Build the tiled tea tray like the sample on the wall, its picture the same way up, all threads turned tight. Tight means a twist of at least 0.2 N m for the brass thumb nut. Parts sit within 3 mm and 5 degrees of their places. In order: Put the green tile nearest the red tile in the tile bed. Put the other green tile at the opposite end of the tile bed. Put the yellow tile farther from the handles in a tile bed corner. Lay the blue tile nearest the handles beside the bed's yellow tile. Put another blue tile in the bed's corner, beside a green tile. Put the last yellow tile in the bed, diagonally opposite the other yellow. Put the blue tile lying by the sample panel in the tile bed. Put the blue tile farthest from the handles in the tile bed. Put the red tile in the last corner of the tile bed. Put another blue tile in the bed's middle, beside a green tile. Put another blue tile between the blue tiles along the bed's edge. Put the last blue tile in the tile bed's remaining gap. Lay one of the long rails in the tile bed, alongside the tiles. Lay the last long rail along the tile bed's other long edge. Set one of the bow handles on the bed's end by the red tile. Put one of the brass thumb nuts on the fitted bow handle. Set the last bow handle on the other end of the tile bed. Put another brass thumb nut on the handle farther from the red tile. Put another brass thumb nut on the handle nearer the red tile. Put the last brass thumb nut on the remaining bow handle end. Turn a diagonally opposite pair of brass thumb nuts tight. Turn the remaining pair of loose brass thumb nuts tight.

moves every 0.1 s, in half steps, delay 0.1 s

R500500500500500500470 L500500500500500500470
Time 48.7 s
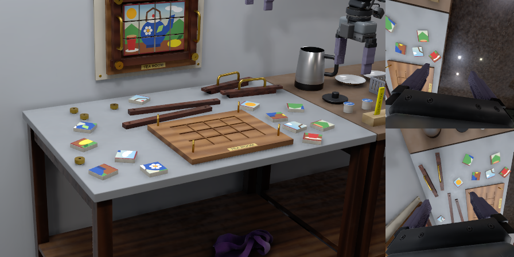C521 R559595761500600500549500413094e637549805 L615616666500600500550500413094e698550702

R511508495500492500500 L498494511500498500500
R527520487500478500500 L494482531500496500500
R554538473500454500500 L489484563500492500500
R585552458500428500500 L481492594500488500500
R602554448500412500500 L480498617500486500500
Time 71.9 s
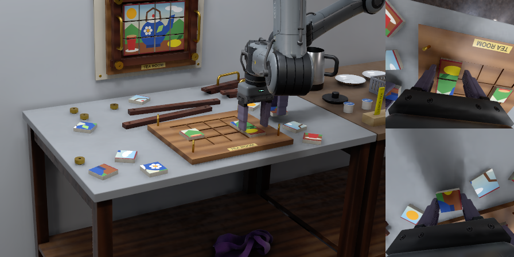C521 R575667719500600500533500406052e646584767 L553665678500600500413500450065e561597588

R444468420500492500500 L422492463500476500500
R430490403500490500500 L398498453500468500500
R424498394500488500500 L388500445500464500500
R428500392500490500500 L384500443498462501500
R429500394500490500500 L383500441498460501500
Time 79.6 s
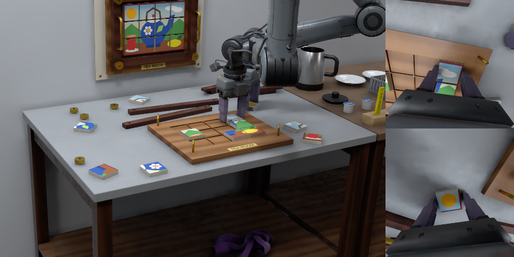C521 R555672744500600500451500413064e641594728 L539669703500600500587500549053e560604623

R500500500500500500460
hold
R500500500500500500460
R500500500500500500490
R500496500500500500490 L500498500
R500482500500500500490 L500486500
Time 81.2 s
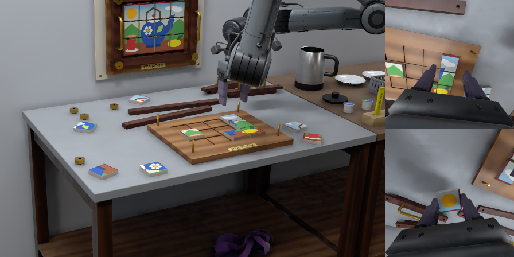C521 R555654744500600500451500413052e644592730 L539655703500600500587500550065e542603621

B502509500
B506524501
B510538502
B512545502
B512543501
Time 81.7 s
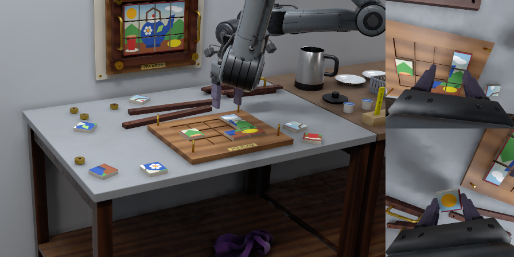C521 R548654734500600500451500413052e639592721 L532655692500600500586500550065e536603614

B509534501
B505518501
hold
hold
hold
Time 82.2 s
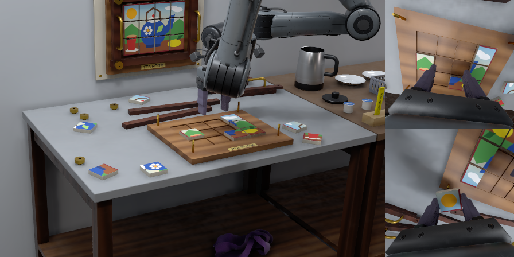C521 R540654723500600500452500412052e629592710 L524655681500600500586500551065e528603601

hold
hold
hold
hold
hold
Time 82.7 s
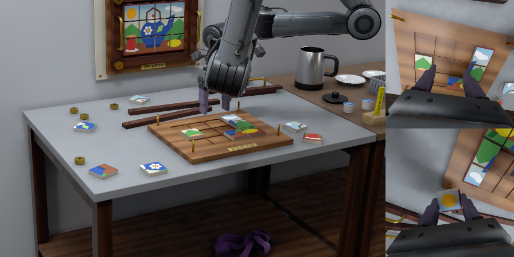C521 R541654724500600500452500412052e630592710 L525655683500600500586500551065e528603601

R498500497 L498498497
R487500487500506500500 L487494487500502500500
R472502468500512500500 L471490471500504500500
R445504440500520500500 L445492447500506500500
R425506418500528500500 L425496425500510500500
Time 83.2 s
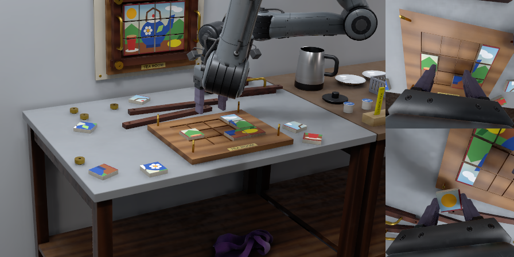C521 R538654721500600500448500415052e628593714 L522654679500600500587500549065e526602598

R414506404498534501500 L414500411500512500500
R410506399498536501500 L410500409500512500500
R411504396498536501500 L410500409500512500500
R413504402498536501500 L411500410498512501500
R424516416498532501500 L410502409498512501500
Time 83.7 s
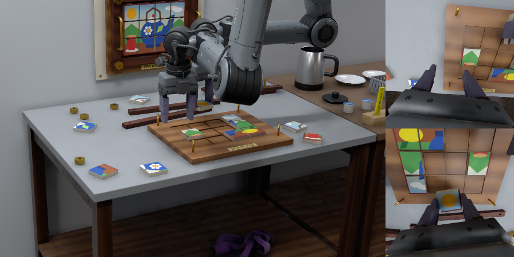C521 R513656693500600500422500438052e601603724 L496654654500600500592499539065e532601583

R442530435500524500500 L409502407498512501500
R468538463500512500500 L413500409500512500500
R488538486498504501500 L412500412500512500500
R499524498 L413504414498512501500
L419510422498512501500
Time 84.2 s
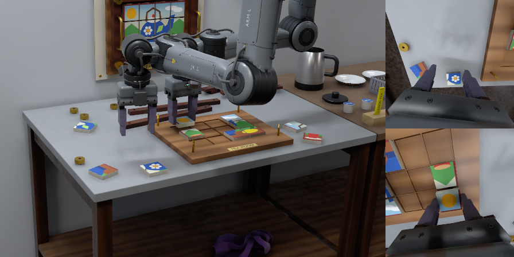C521 R502664681500600500413500450052e584604716 L474654631501600500596499529065e539602583

L437520441500510500500
L461528466
L484522487499502503500
L496508498
hold
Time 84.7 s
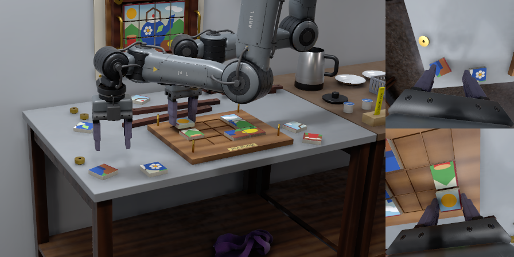C521 R502665681500600500413500450052e585604716 L459659617500600500597500523065e538603593

hold
hold
R500500500
hold
hold
L498500501
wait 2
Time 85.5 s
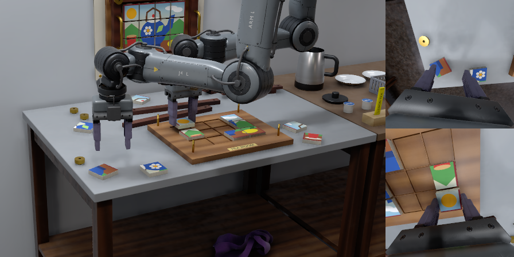C521 R502665681500600500413500450052e585604716 L459659617500600500597500523065e539603593

hold
hold
R499508503500502500500
R499514503
R498518501
R500516500500500500512
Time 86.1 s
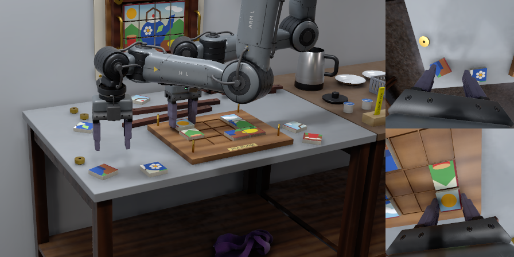C521 R502667682500600500413500451052e585604715 L459659617500600500597500523065e539603593

R500510500
hold
hold
hold
hold
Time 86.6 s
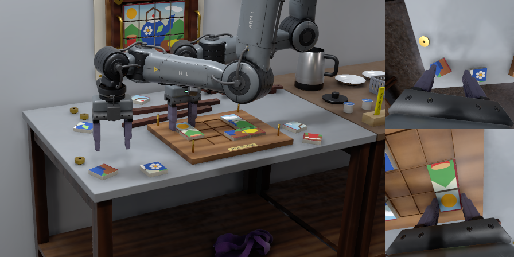C521 R502669682500600500413500451052e585604715 L459659617500600500597500523065e539603593

hold
hold
R500496500 L500500500500502500500
R500476500 L499500498499516498500
R499456506501498502500 L498500497499536498500
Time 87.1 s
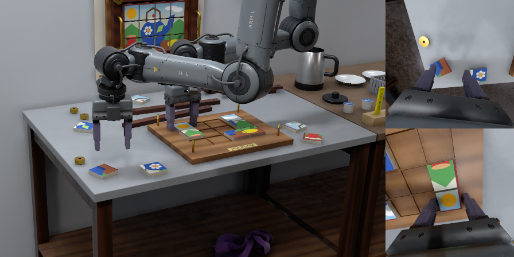C521 R502668682500600500413500451064e585604715 L459659617500600500598500521065e539603593

R486450526504494502500 L494502494500566500500
R471456553507488503500 L493504493500592500500
R453472587509480506500 L492502491500606500500
R439492611512472507500 L492502491502612499500
R433500622513470508500 L492504491500614500500
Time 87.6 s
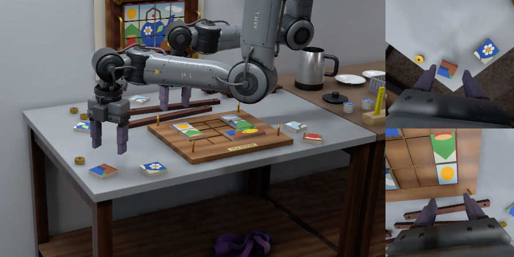C521 R494658696496600505420500440064e582604721 L457659615500600500584500446065e542604595

R429500627512470511500 L491504489500614500500
R430498629511468512500 L491502489500614500500
R431500626511468512500 L492502491500614500500
R431498623509470513500 L491502489500614500500
R432502618509472513500 L491504489500608500500
